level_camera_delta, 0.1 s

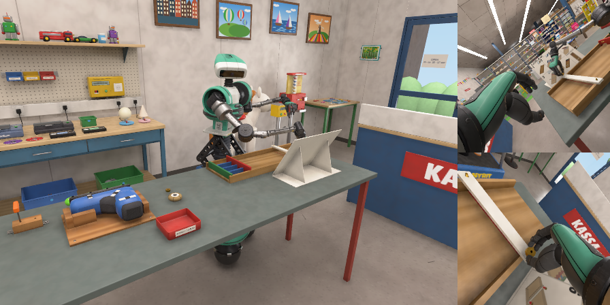R 487 616 1799, 3 100 2, 55 -3 84, 17, tips 15 31 124, 24 63 125, 6 63 125, -10 42 56, -22 42 51. L 498 453 2231, 11 82 -56, -16 57 80, 50, tips 15 -14 124, 24 -79 125, 6 -79 125, -10 -40 66, -21 -39 59. Base. Camera 697, 1 33 94, 100 -2 0

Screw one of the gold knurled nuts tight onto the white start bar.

R499501499501518500485t502514496i498492497m500493497r500500500l500500500 L500500500t500499500i500500500r500500499l500500500 B500500500
